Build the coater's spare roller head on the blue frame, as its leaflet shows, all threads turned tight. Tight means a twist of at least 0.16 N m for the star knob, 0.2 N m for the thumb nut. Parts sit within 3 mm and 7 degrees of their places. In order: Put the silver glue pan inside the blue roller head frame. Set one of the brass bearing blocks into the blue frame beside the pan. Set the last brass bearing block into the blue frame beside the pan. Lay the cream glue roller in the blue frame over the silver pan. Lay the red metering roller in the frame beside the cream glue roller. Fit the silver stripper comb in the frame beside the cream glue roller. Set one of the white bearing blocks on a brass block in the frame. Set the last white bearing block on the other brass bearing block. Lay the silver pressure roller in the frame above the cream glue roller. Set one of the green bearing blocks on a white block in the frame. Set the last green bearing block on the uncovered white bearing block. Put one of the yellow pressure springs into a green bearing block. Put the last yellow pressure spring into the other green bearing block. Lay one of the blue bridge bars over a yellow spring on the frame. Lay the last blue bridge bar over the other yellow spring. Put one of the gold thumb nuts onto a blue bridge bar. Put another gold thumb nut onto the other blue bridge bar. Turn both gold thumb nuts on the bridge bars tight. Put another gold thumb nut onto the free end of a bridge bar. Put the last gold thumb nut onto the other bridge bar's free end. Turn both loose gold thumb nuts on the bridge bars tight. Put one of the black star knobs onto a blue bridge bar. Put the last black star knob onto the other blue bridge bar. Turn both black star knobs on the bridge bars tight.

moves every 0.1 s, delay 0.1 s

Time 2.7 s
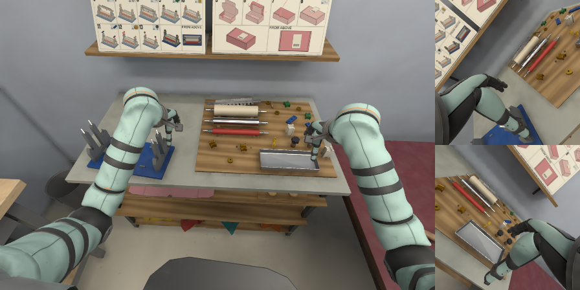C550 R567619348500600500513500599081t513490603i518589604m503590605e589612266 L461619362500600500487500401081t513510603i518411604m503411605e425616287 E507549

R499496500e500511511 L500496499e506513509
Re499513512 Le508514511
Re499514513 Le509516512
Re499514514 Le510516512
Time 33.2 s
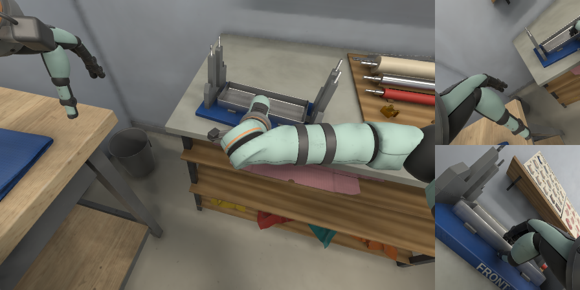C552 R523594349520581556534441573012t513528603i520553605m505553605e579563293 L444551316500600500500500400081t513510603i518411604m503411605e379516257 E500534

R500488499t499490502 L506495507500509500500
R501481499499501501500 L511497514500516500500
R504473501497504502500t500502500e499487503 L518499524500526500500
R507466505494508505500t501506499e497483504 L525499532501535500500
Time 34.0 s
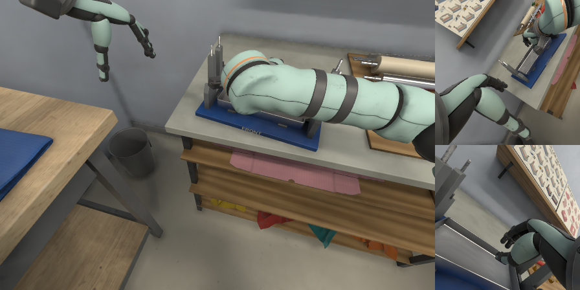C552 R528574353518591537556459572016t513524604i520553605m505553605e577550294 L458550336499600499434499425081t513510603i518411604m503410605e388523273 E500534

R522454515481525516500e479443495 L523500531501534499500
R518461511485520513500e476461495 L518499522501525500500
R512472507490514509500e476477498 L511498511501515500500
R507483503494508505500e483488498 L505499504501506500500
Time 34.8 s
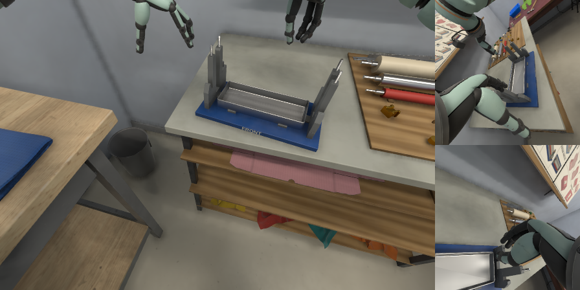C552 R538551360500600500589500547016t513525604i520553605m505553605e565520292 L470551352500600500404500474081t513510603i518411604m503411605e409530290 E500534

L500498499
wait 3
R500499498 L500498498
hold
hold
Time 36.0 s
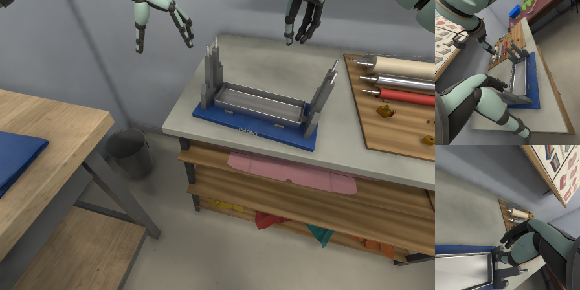C551 R538551361501600500589499547016t513525604i520553605m505553605e567521293 L470551352501600500404501473081t513510603i518411604m503411605e412530291 E500534

B523453447
B523451444
B521456448
B518464457
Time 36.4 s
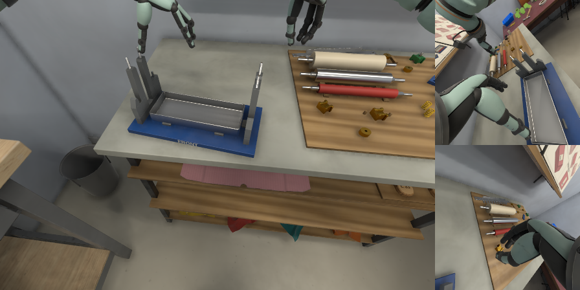C552 R538552360500600499589501546016t513525604i520553605m505553605e564521291 L470551352500600499404500474081t513510603i518411604m503411605e409529289 E500534

B512476472
B505490488
hold
hold
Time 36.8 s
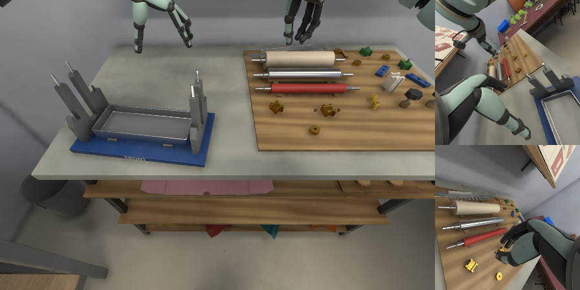C552 R537552360499600499588501547016t513525604i520553605m505553605e562520291 L469551351499600500404499473081t513510603i518411604m503411605e406529288 E500534

hold
hold
hold
hold
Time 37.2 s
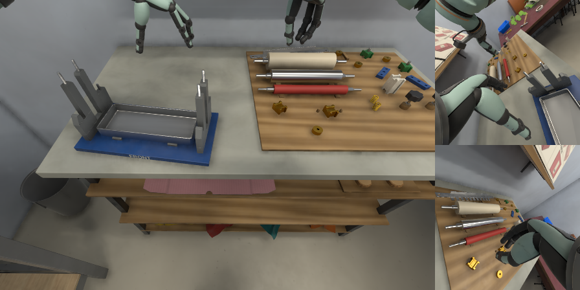C552 R538551360500600500589500547016t513525604i520553605m505553605e565521292 L470551352500600500404500473081t513510603i518411604m503411605e410530290 E500534

hold
hold
Rt500499500i500502501m500501500
Rt499492502i500511503m500506502
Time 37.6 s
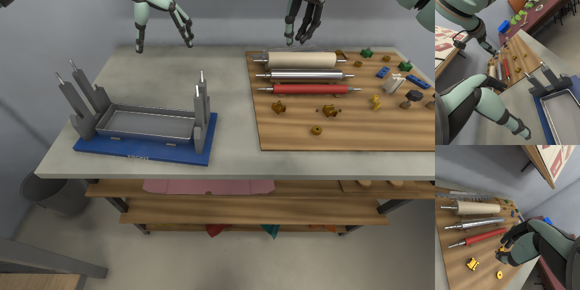C552 R538551360500600500589500547016t513525604i520553605m505553605e565521292 L470551352500600500404500473081t513510603i518411604m503411605e409530290 E500534

Rt499479502i499523502m500518502
Rt500470500i498530499m499529501
Rt500472497i498526496m498529498
Rm498521498
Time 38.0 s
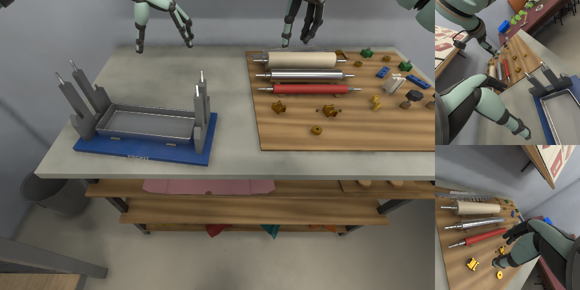C552 R538551360500600499589500547051t512508607i519574608m505569607e564521292 L470551352500600500404500473081t513510603i518411604m503411605e409530290 E500534

hold
hold
hold
hold
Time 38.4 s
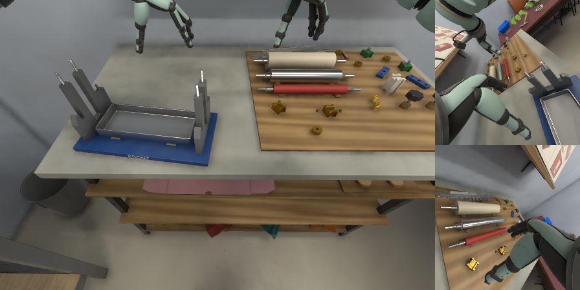C552 R538551360500600500589500547081t512490603i518589604m503589606e565521292 L470551352500600500404500473081t513510603i518411604m503411605e409530290 E500534

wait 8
R501505498t500508502i500492502m500497500
R501512497t500514502i500486502m500491500
R501524497t500516501i500484501m500489500e503508503
R501536497t500512500i500488500m500489500
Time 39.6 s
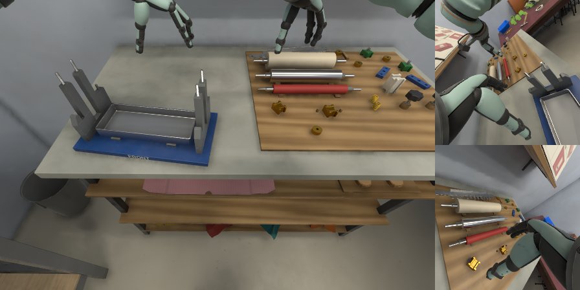C552 R538556360500600500589500546071t512499605i518580606m503584606e566522292 L470551352500600500404500473081t513510603i518411604m503411605e409530290 E500534

R501545497t500509500i500490500m500489500
R502552496t500505500i500495500m500488500
R502551497t500505500i500495500m500490500
R501544497t501507500i500498500m500501500
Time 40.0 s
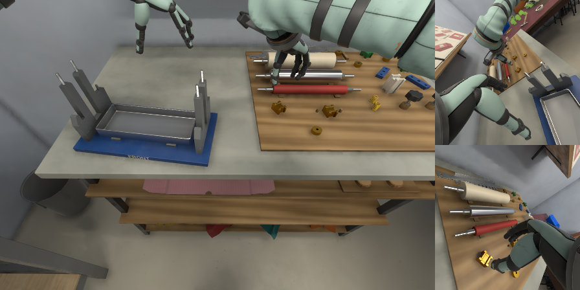C552 R538577359500600500589500546047t512509605i518568606m503570606e570530294 L470551352500600500404500473081t513510603i518411604m503411605e409530290 E500534

R500529497t500501500i500498500m500498500
R500515498t500503500i500497500m500497500
R500505498t500510499i499492499m500492499
Rt500501500i500499500m500499500
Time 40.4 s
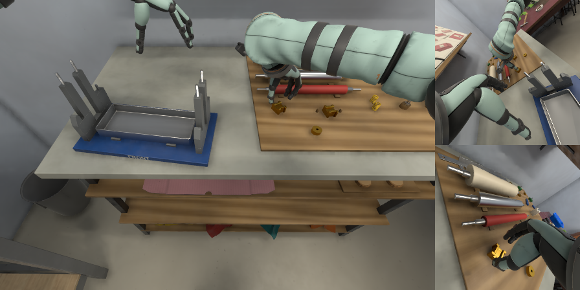C552 R538589359500600500589500547041t513513605i518565605m503567606e571537295 L470551352500600500404500473081t513510603i518411604m503411605e409530290 E500534

Rt500498500i500502500m500501500
Rm500502500
hold
hold
R501498499
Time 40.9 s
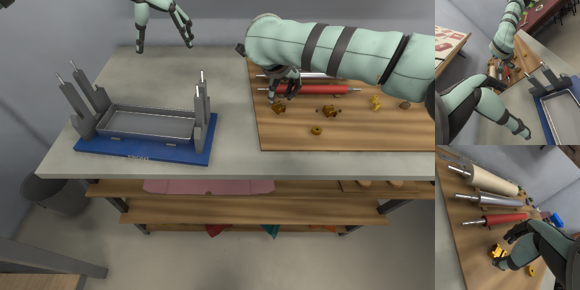C552 R539589359500600500589500547041t512513605i518566605m503566605e571537295 L470551352500600500404500473081t513510603i518411604m503411605e409530290 E500534

hold
R501498499
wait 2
R500504498501501500500
R500509497
R500512498
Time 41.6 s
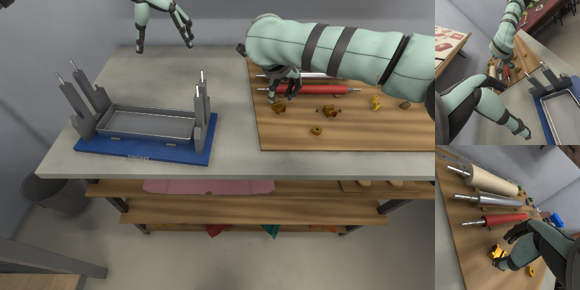C552 R539590359500600500589500546041t512513605i518566605m503566605e571538295 L470551352500600500404500473081t513510603i518411604m503411605e409530290 E500534

R500513499
R501508499
hold
R500498498
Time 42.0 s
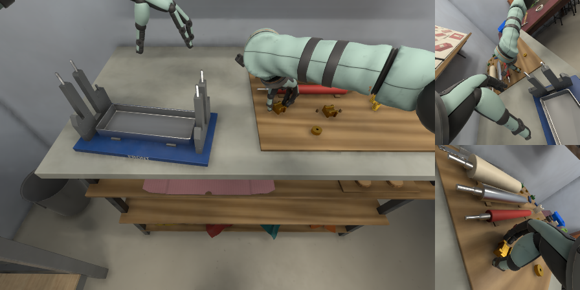C552 R539596359500600500589500546041t512513605i518566605m503566605e571541295 L470551352500600500404500473081t513510603i518411604m503411605e409530290 E500534

hold
Rt500504500i500497500m500497500
Rt500506500i500495500m500495500
Rt500506500i500495500m500495500
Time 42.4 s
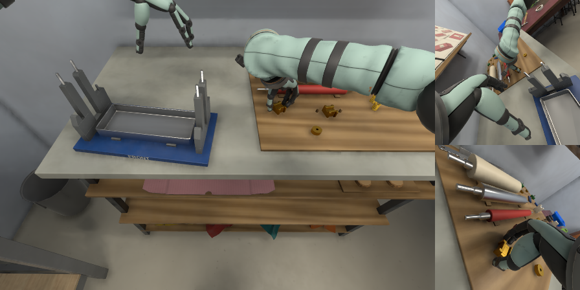C552 R539596359500600500589500546038t513514605i518565605m503565605e571541295 L470551352500600500404500473081t513510603i518411604m503411605e409530290 E500534

Rt500505500i500495500m500495500
Rt500505500i500495500m500495500
Rt500505500i500495500m500495500
Rt500505500i500495500m500495500
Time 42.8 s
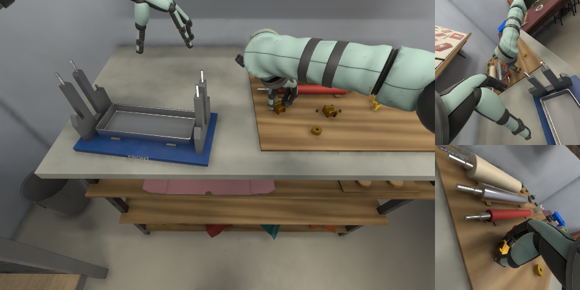C552 R539596359500600500589500546026t513520605i518558605m503559605e571541295 L470551352500600500404500473081t513510603i518411604m503411605e409530290 E500534

Rt500503500i500495500m500495500
Rt500504499i500497500m500499500
Rt501512497i500493498m500497499
Rt502520493i499489496m500495497
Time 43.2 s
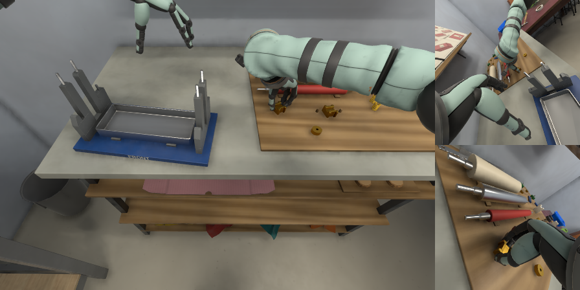C552 R539596359500600500589500546022t513521605i518556606m503556606e571541295 L470551352500600500404500473081t513510603i518411604m503411605e409530290 E500534

Rt502521492i499488495m500494497
Rt502522492i499486495m500492497
Rt502521493
hold
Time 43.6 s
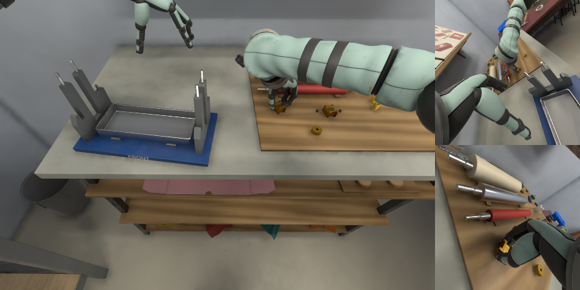C552 R539596359500600500589500546020t513524604i517556605m503556605e571541295 L470551352500600500404500473081t513510603i518411604m503411605e409530290 E500534

R500495498
R499492499500497501500
R497488500500491501500
R494484500500483500500
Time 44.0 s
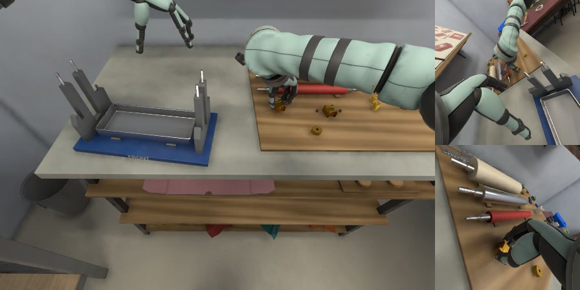C552 R538594359499600500587501549020t513523604i517555605m503556605e572540295 L470551352500600500404500473081t513510603i518411604m503411605e409530290 E500534

R490478500500473500500
R486473501500465500500
R485470502501461500500
R484468503501458500500
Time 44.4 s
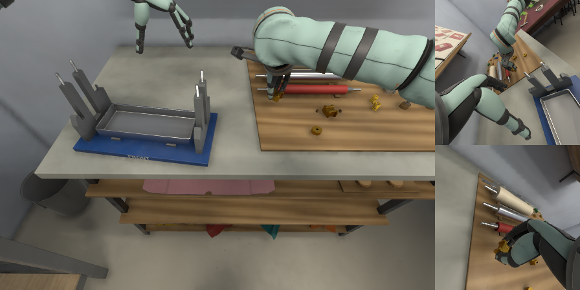C552 R533584360500600500558500582020t513523604i517555605m503556605e578539293 L470551352500600500404500473081t513510603i518411604m503411605e409530290 E500534

R483466503500455500500
R482465503500454501500
R481465503500454501500
R482465503500454500500
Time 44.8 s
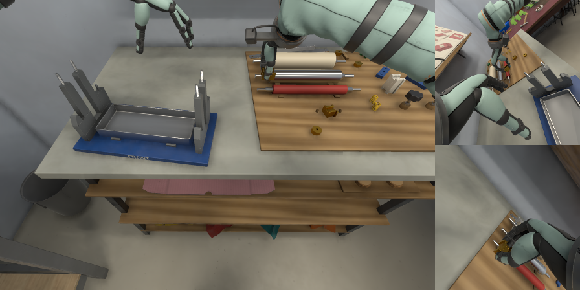C552 R525570362500600500493500600020t513523604i517555605m503556605e584539291 L470551352500600500404500473081t513510603i518411604m503411605e409530290 E500534

R483466503500456500500
R483468503500458501500
R484472502500462501500t501521493
R487476501500468500500
